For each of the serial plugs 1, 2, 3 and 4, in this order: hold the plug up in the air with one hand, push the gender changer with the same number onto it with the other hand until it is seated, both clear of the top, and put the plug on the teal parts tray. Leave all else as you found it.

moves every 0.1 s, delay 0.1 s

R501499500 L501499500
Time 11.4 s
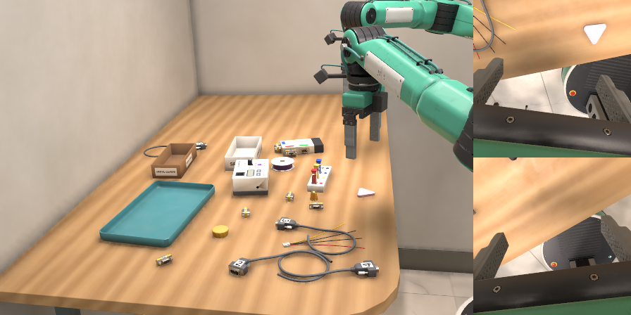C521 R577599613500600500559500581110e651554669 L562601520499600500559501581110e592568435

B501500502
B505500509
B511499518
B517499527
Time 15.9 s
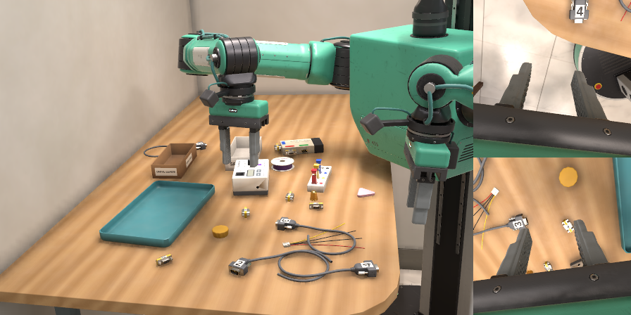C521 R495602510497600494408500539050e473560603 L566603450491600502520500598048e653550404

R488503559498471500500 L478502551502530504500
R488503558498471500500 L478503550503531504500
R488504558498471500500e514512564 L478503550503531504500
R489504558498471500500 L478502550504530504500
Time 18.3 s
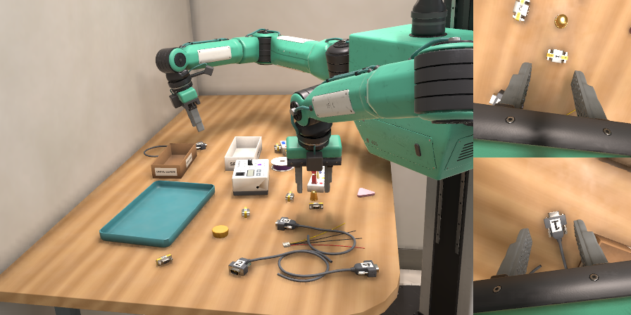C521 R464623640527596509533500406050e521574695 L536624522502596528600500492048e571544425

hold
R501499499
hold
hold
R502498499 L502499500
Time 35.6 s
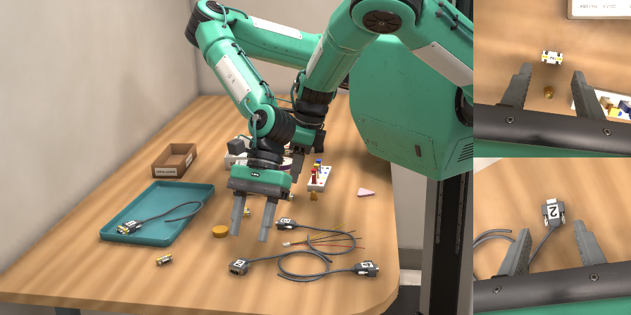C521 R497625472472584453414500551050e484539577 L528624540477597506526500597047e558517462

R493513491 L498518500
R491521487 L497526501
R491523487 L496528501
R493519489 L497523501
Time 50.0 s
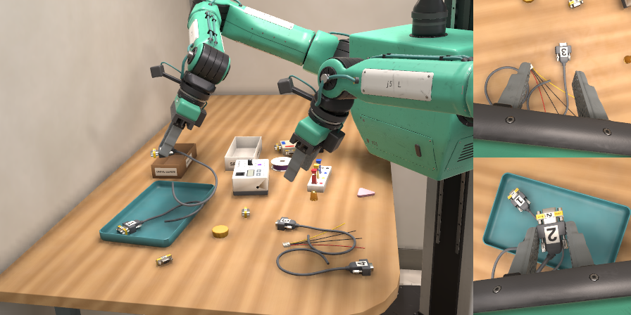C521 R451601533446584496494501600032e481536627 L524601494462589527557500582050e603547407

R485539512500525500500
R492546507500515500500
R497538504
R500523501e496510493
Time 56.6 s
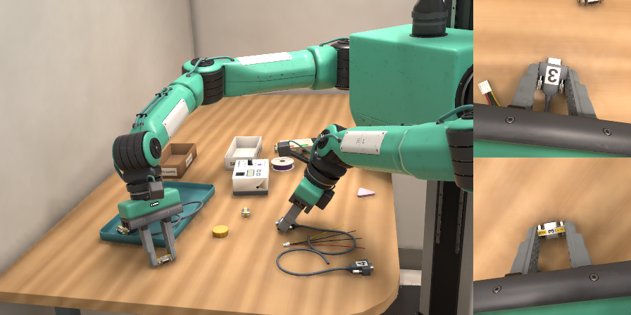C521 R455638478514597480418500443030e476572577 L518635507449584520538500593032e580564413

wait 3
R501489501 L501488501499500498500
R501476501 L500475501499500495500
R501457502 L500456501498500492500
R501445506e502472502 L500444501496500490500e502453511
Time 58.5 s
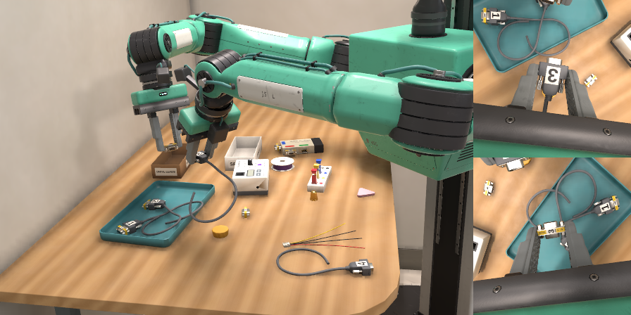C521 R458596524511597479412500452030e476550625 L474595509473586544584499554032e563556428

L490499509
L499499504500501501500
L501500500
R501499499
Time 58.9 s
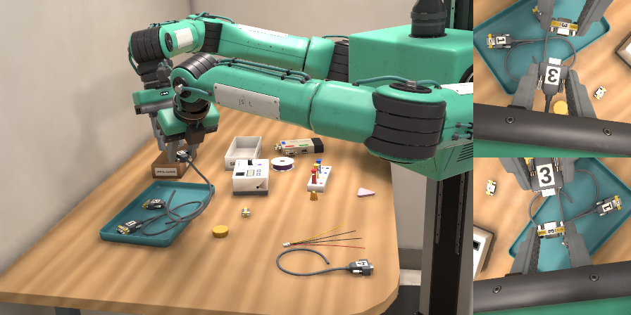C521 R459596524511597479412500452030e476550625 L467595512474584547588500548032e557559433

hold
hold
hold
hold
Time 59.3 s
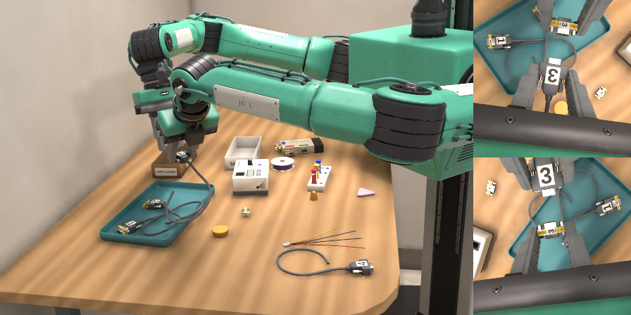C521 R459596524511597479412500452030e476550625 L467595512474584548588500548032e557559433

hold
hold
hold
R503500493499501499500
R505502488498501498500
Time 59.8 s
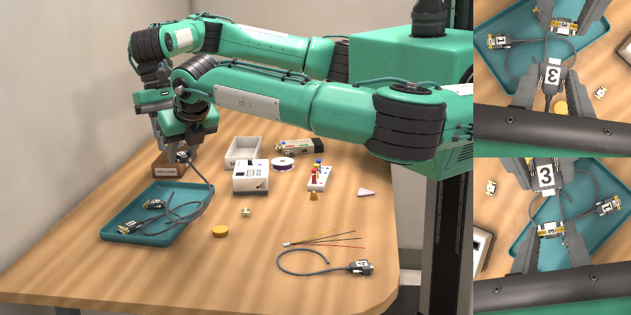C521 R459596523511597479412500452030e476550625 L467595512474584548588500548032e557559433

R506502486
R505501489
R505499492500501500500
R504499494
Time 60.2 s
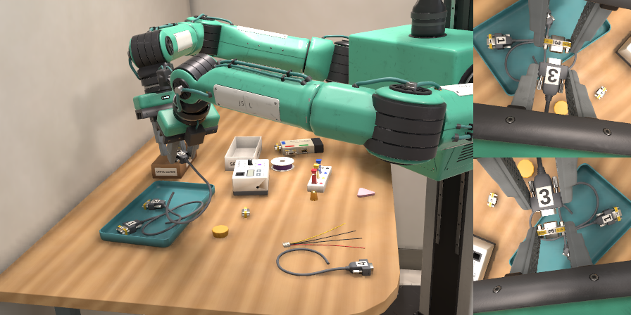C521 R460597518513597478412501453030e475551622 L467596512474584548588500548032e557559433

R504499495
R503499496
R504499495
R505499494
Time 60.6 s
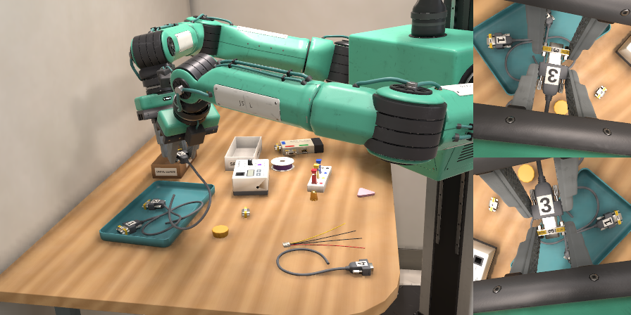C521 R461597516513597478412501453030e475551620 L467595512474584548588500548032e557559433

R506499492
R506498491
R507498491e500497492
R507498491
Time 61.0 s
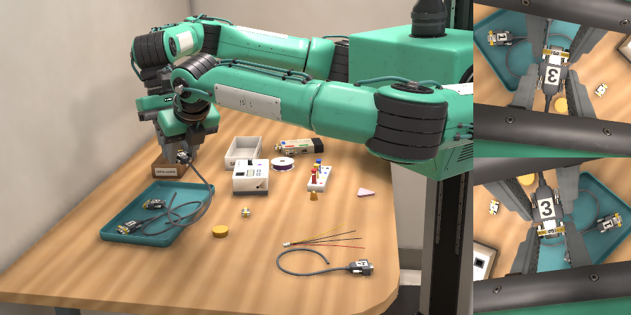C521 R462597515512597479411501454030e475551618 L467595511475585547588500548032e558559432

R506499492
R505499494 L500499506
R503499498
R501499502
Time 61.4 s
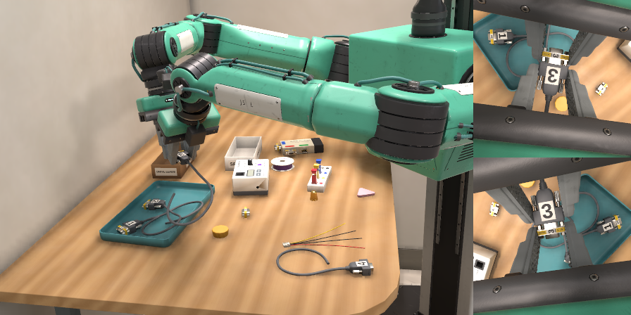C521 R463597514512597479411501453030e475549617 L467595510475585546588500548032e558559432

R500499505
R499499506
R499499504
hold
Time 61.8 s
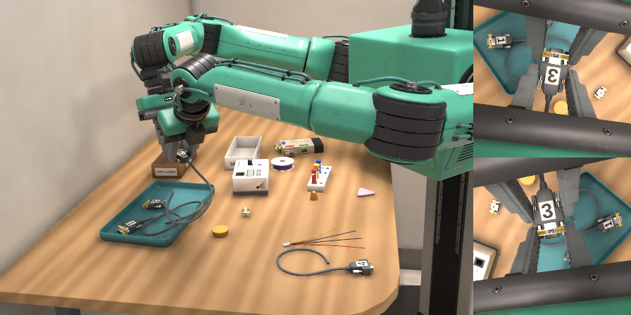C521 R462597516513597477412501453030e475550619 L467595512474584548588500548032e557559433

hold
R500499501500500500514 L502499499500500500500
hold
hold
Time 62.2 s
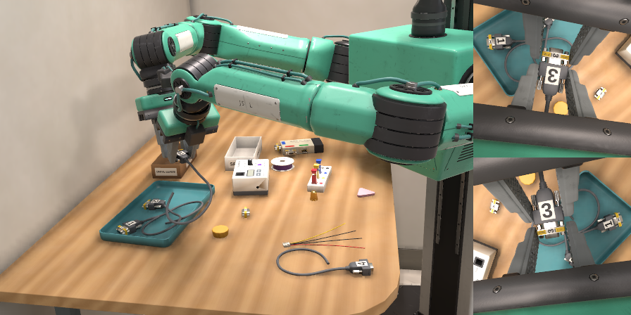C521 R462597516513596477412501453043e475551619 L467595512474584548588500548032e557559433

hold
R501498501500500501506
R497496509
R492495520500499501500 L502499499
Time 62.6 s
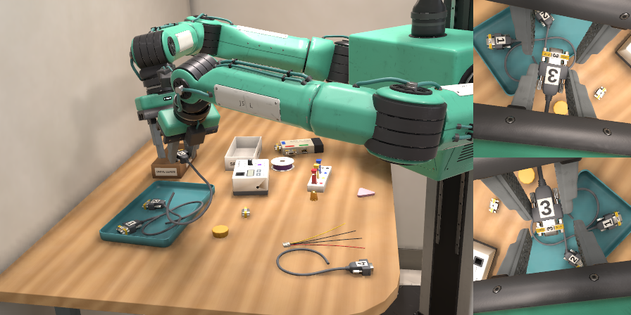C521 R462597516513597477412501453050e475551620 L467595512474584548588500548032e557559433

R489494537e505502531 L506500496500503500500
R489495550500498501500e508504542 L510501497500507500500
R494499558500496500500e511508549 L506504517500514500500
R501505560500495500500e513512549 L499506543500520500500
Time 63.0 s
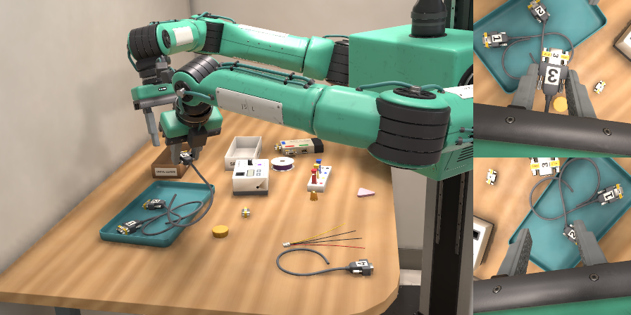C521 R457595533512597477413499451050e477551632 L469596512477584549591500542032e558560431

R505510561501494500500e516513549 L493509558500522500500
R508512560501494500500e519514548 L491509560500522501500
R511511559501493500500e522515547 L492514557500520501500
R511511558501493500500e525515546 L494523551500518500500
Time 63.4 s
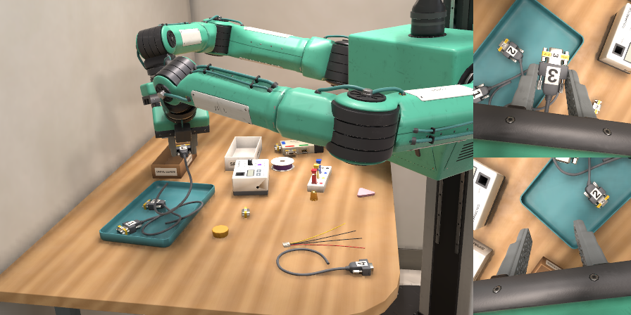C521 R458600558514597479417500444050e484556654 L466600535494584554599500511032e546564447

R510511556501494500500 L496537537500514500500
R509510551501495500500 L498546521501508501500e488528523
R507507539501496500500 L500540508501503501500e495522510
R506504526501497500500 L501526501
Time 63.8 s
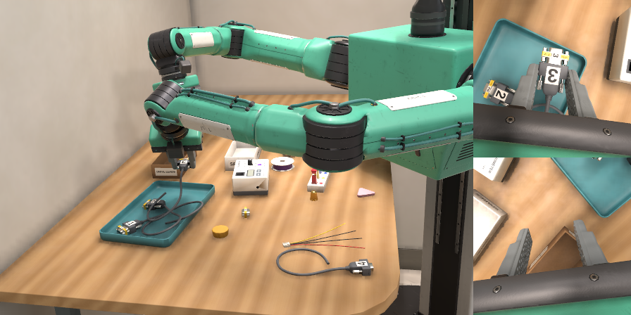C521 R462605581516597480422500437050e495563672 L464616549504584555600500494032e537574463

R503502513 L501512499
R502500504500499500500
hold
hold
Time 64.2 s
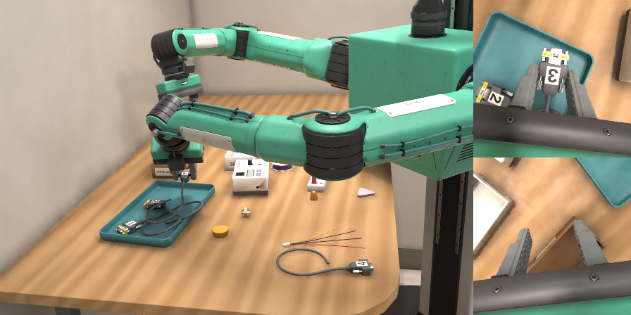C521 R463606586516597481424500435050e499565677 L463621549503584555600500494032e537577463

hold
hold
L502498499
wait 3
L503507502
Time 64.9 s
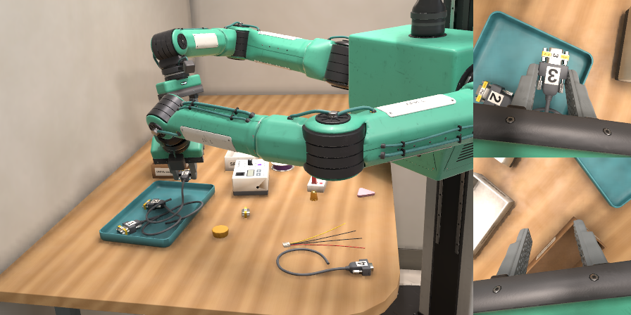C521 R463606586516597481424500435050e499565677 L464621549503584555600500494032e537577463

L505516505500501500500
L505525505
L504527504
L503523502
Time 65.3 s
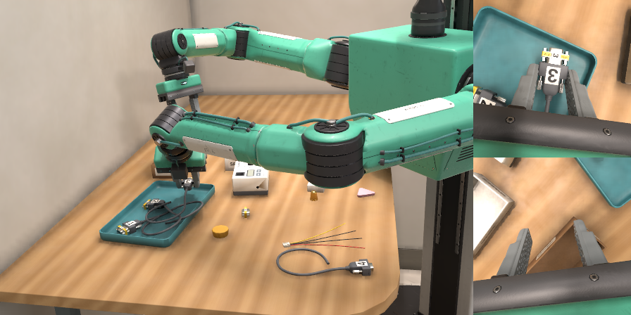C521 R463606586516597481424500435050e499565677 L465629550504584555600500493032e537581463

L502515501499500501500e499506504
L501507500e499500503
L502501500500500500511
hold
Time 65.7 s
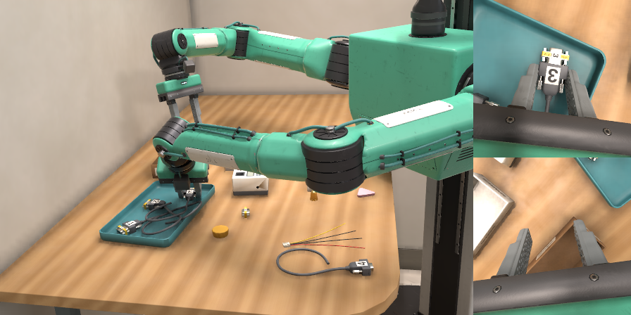C521 R463606586516597481424500435050e499565677 L465634551503584554600501493032e537584464

L501501499
hold
hold
hold
R501499500500500500497 L501489499500500501507
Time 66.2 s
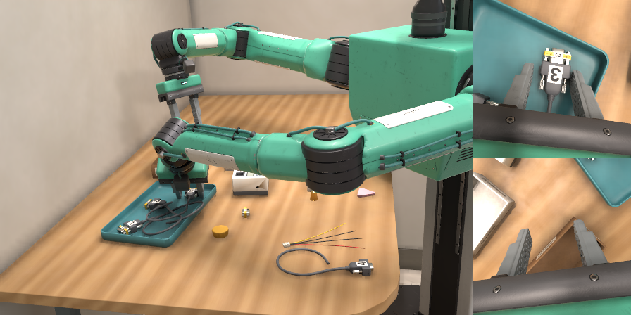C521 R463606586516597481424500435050e499565677 L465634551504584555600500493043e537584464

L502476499
L504457497499501500500
R502498498 L509447492499504500500e500471495
R505499491500497501500 L520452480499509500500e506472484
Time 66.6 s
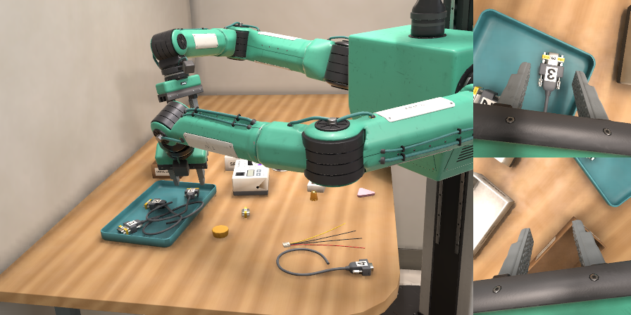C521 R463606586516597481424500435047e499565677 L466622550504584554600500492050e537580463

R510500481501492501500 L531467467498514500500
R516500466501487500500e480491476 L539483458497518500500
R520500454501483500500e474488467 L542493455497520501500
R523502449500481500500e472488460 L544499455497521501500
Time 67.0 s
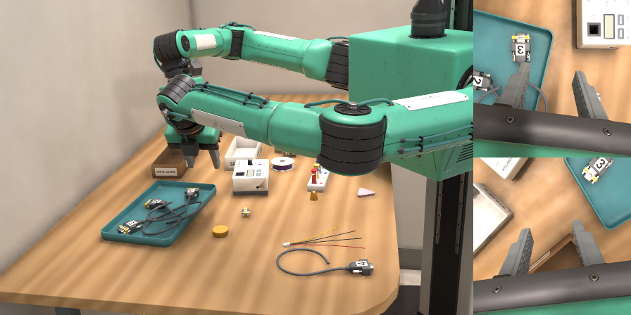C521 R467606576518597484433500426047e495564672 L479610536514586549596500471050e542571452

R523502449500480500500 L544501455497521500500
R523500448500479500500 L544500455497521501500
R524501448500479500500 L544500454497521501500e525502468
R524502448500480500500e478493446 L543500454497521501500e526499470
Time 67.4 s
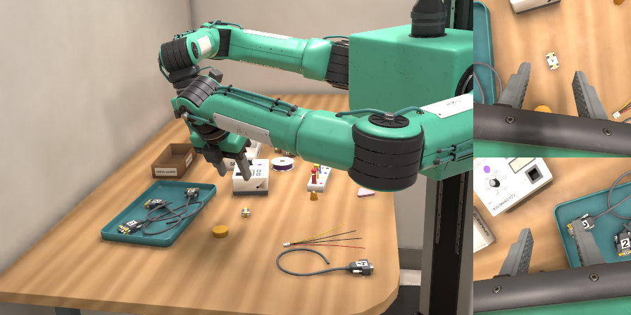C521 R476607554522597490458501409047e483559654 L496611518525589539583501445050e552571437

R524502448500480501500e481492444 L543500455497521501500e527499471
R524505449499481501500e484496443 L543500455497521502500e530500471
R525513452499482500500e487503445 L544501454497521502500e532501471
R523526463500486500500e490510456 L544500454498521502500e535501472
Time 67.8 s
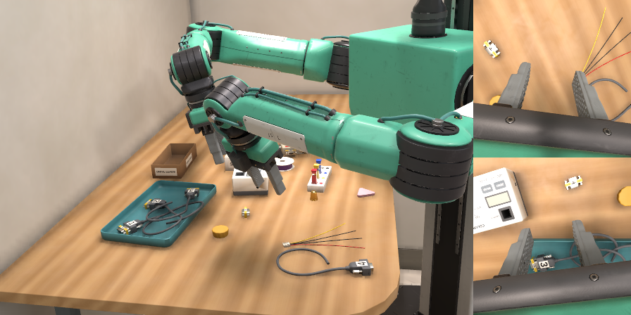C521 R486609533524597497485500401047e475556631 L514611499532591527564500423050e564570424

R520535476500491500500e493515469 L543500455498521502500e537501473
R514533489499496500500 L543500455498521502500e539494475
R508523497499498500500 L543500455498520502500e543487476
R503511501 L543500455499520503500e549480477
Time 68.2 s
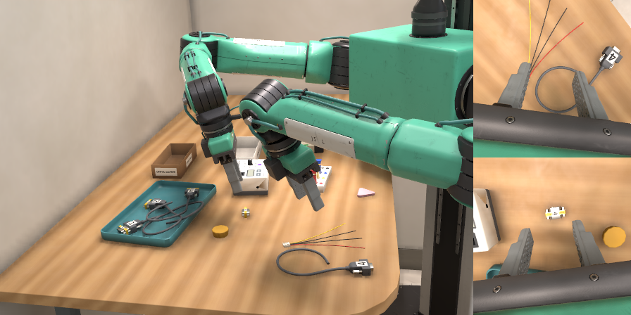C521 R493622524524597500497500400047e472561617 L531611480534593514539500408050e580569413

L542504455499520503500e551485479
L535517461499518502500
L525529469499515502500
L512532482500509501500
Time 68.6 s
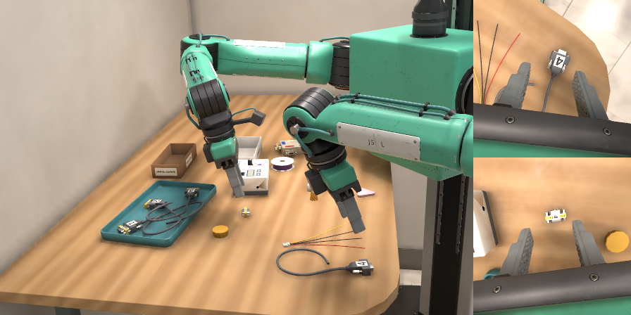C521 R494624524524597500498500400047e472563617 L547616463532594504513500401050e601565404

L503526493
R501499501 L499514499
L500504501499500500500
hold
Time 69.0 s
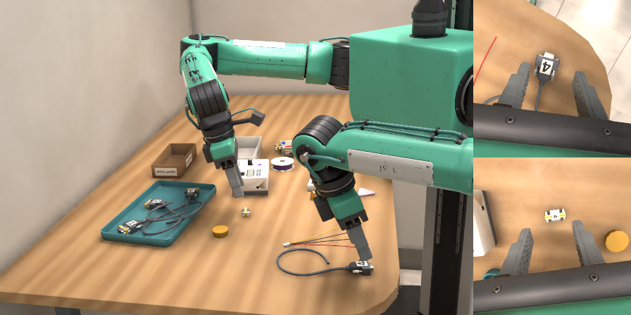C521 R494624524524597500498500400047e472563617 L548625459532595503508500400050e605571402

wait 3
R500500501 L500499501
R500500502 L500499502
hold
L500500501
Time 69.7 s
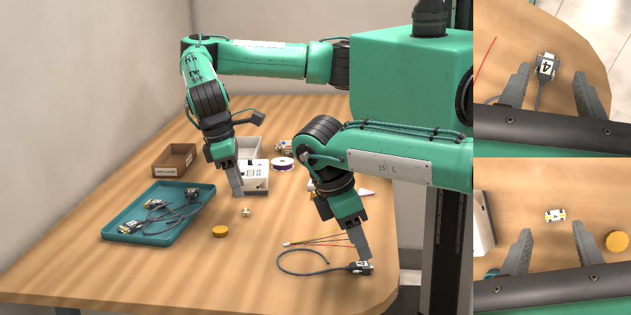C521 R494624524524597500498500400047e472563617 L548625460532595502508500400050e605571402

hold
hold
R501507499500501500500 L499503502501502494500
R501516497 L498509504501505487500e474502508
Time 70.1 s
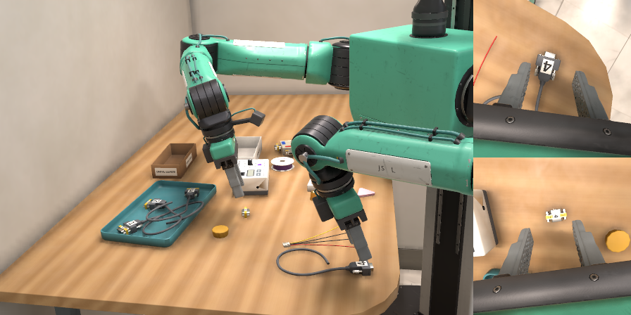C521 R494624524524597500498500400047e472563617 L548625460532595502508500400050e605571402

R501525497500501500500 L498517505501507483500e466496512
R503527498499501500500 L501521504500507484500e466490514
R505522499499501500500 L506519502500504490500e480491509
R505514500 L508513501500502496500e495495502
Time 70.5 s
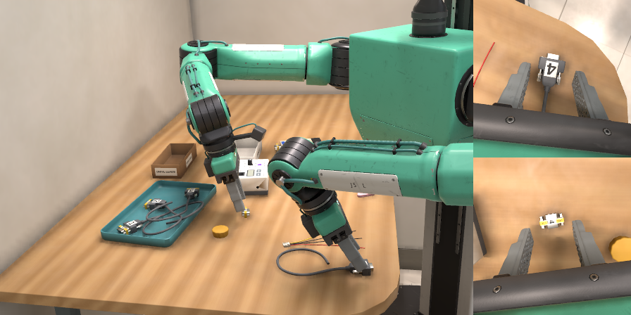C521 R494633523524597499496500400047e472567615 L547632461552586500499500400050e593569406

R503506500 L507507500
hold
R500499501
R500499501500500500460 L500499501500500500460
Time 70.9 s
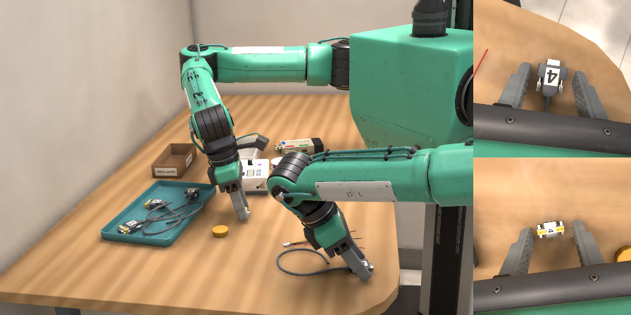C521 R495637523524597499496500400047e472569615 L549635461555584499497500400050e592568407

R501499501500500500460 L501499501500500500460
R501499500500500500460 L501499501500500500460
R501499501500500500490
R501499501500500500490
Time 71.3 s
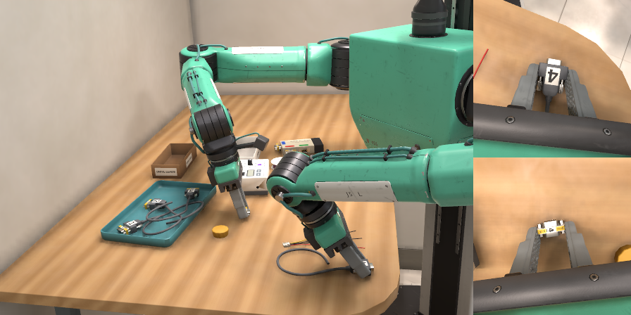C521 R495637523524597499496500400030e472569615 L549635461555584499498500400032e592568407

R501499501500500500490
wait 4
R500488500 L500487500499500504500
R500475501 L500472500499500508500
R501457501500501501500e502479502 L501453501500499512500e520477495
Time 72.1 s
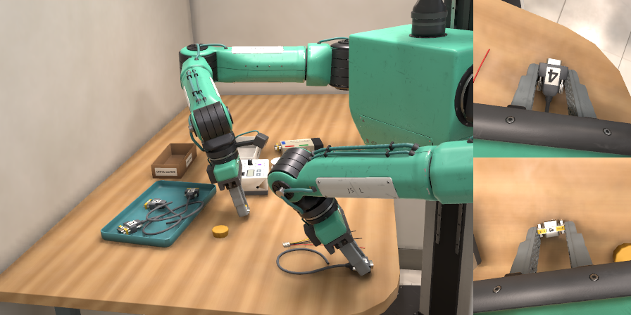C521 R495634522524597499496500400030e472569615 L549632461552585498497500400032e593567407

R500446503500504500500e503473504 L500441502501499514500e525471495
R496443506500513500500e505472512 L497435504501498516500e524470497
R492450511500524500500e506477521 L493437508500494514500e517473500
R489464514500532500500e507483527 L481449518499485509500e495476507
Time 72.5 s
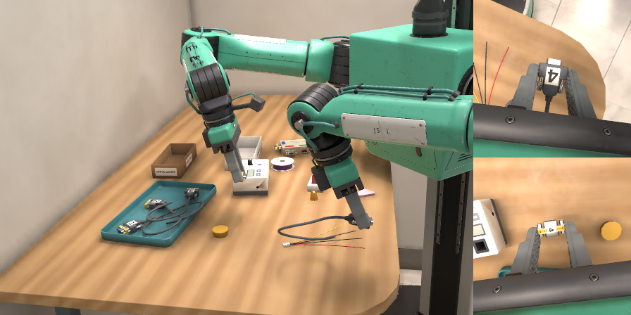C521 R494613524523597496482500402030e473559618 L548609462533594500500500400032e603556405

R487478516500536499500e508488529 L468465528500476503500e474480514
R485485517500539499500 L459482535501470498500e460485519
R485486517500539500500 L457494537502468495500e458491520
R487485516500539500500 L457498538503467495500e459495521
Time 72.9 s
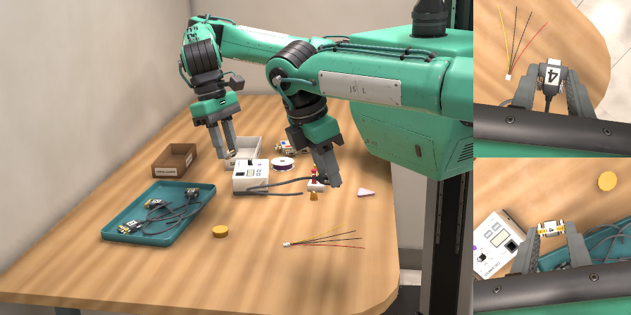C521 R488604530518597484435500424030e476552631 L535596473528595510535500406032e596547409

R488486516500538500500 L458499538503467495500e464498520
R488486513500537500500 L458499538504466496500e467500520
R488486509500535500500 L457500538505466496500e470501519
R493490500500526500500 L457500537506467497500e474501518
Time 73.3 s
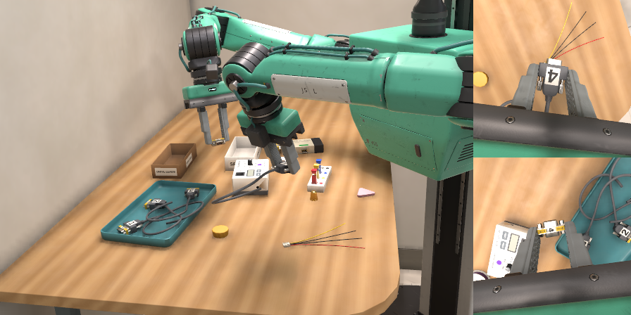C521 R482598536507597477405500469030e481548641 L517595489526592529574500433032e580545418

R497494492500515500500 L457500536506467498500e476500518
R500497492500506500500 L457499536506466498500e479500517
L457499536507466499500e480501516
R502499500 L459499538507468500500e481500517
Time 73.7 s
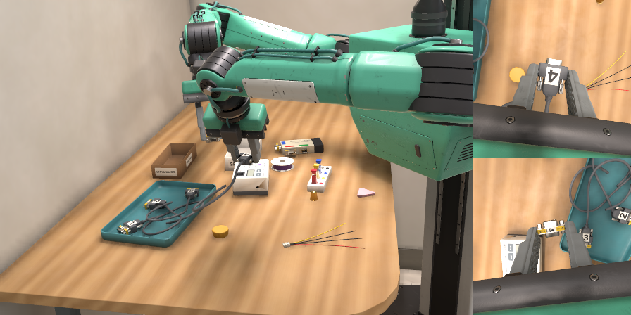C521 R480596534503597476401500488030e481545641 L498595504512588546597499475032e570545425

L462499538506471501500e482496519
L473499533504479501500
L485499525502488501500
L495499514
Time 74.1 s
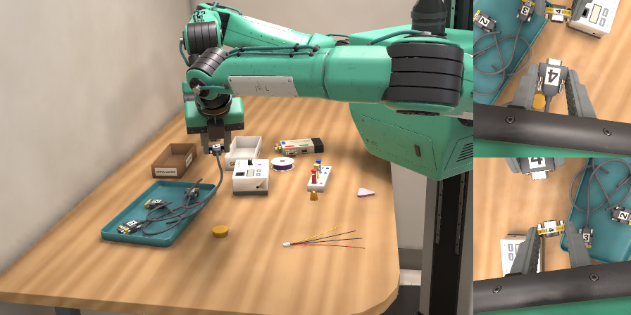C521 R480596535503597476401500488030e481545641 L485595519495585553600500510032e563543433

hold
L501499500
hold
hold
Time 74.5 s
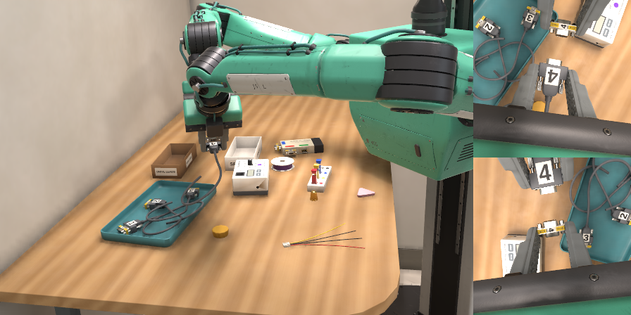C521 R480596534503597476401500488030e481545641 L484595521493584553599500512032e561542435

hold
L502500499
R502499499
hold
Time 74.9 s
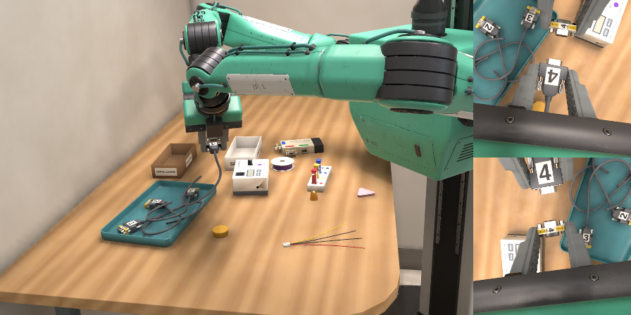C521 R480596534503597476401500488030e481545641 L484595521493584553599500512032e561542435

L502499499
hold
hold
R501499493500501500500
R500500486499501500500
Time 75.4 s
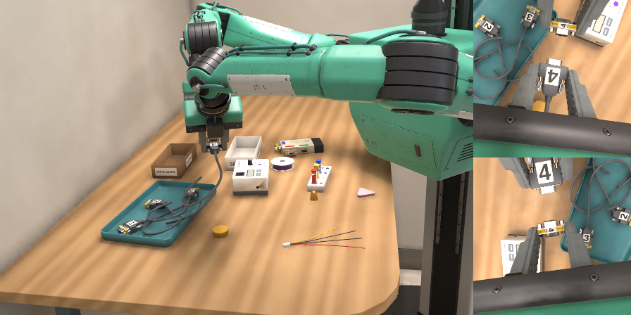C521 R481596534503597476401500488030e481545641 L484595521493584553599500512032e561543434

R500500484
R500499487
R501498491
R502499494
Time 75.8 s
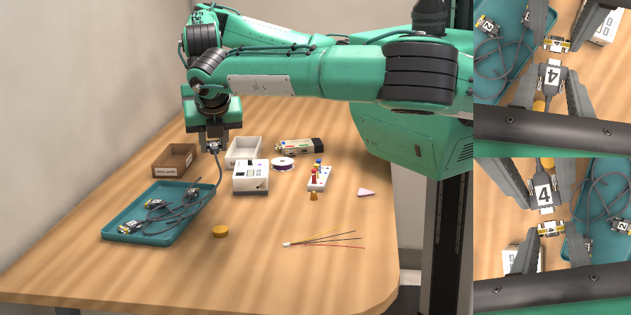C521 R480596528503597475401500489030e480545636 L484595521493584553599500512032e561543434

R502499495
R501499495
R501499494
R502499493
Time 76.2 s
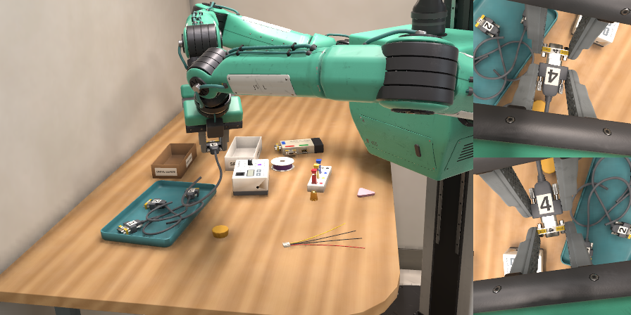C521 R480596526503597475401500489030e479544634 L484595521493584553599500512032e561543434

R503499492
R503499491
R503499490
R502498490
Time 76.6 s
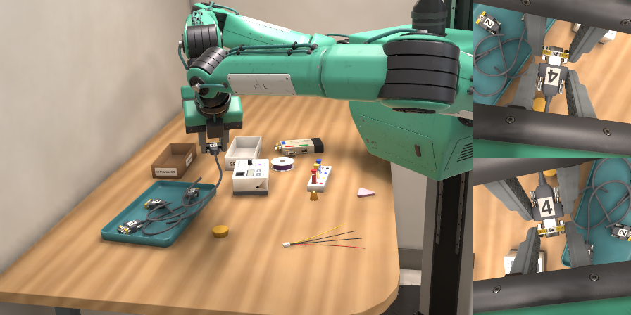C521 R481596524503597476401500489030e479544631 L484595520493585552599500512032e562542434

R502499491
R502499494
R502499499
R502499503
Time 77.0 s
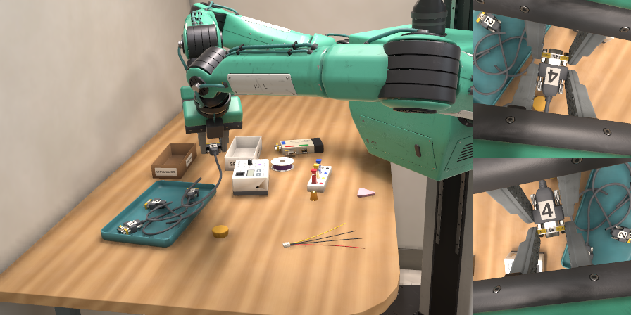C521 R481596523503597476401500489030e478544629 L484595519493585552599500512032e562542434

R501499506
R500499506
R500500505
hold
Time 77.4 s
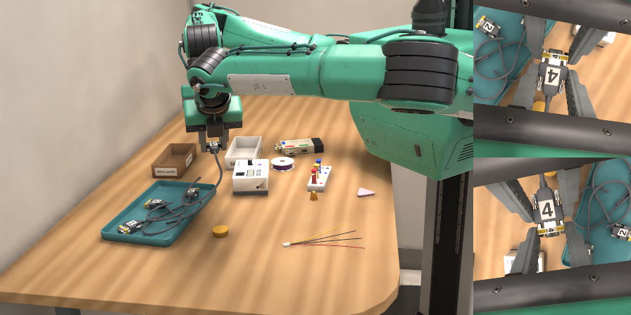C521 R481596526503597474401500489030e479545632 L484595521493584554599501512032e561542434

L502499498500500500500
hold
hold
hold
